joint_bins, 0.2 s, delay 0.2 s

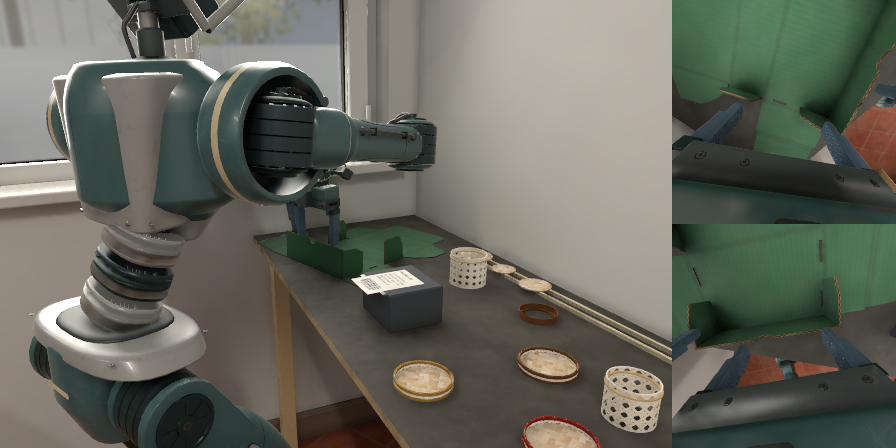R joints 81 5 -93 84 81 -85 86, 432 51 91, 2 0 -100, -11 -99 0, 100. L joints 58 30 -56 84 60 -94 -54, 543 163 87, 11 -8 -99, -99 10 -11, 110. Torso joints 341. Base. Camera -416 -701 454, 74 61 -29, 63 -78 -2

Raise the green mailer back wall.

125 127 127 125 126 130 126 233 128 128 128 127 128 128 127 255 128 128 128 128
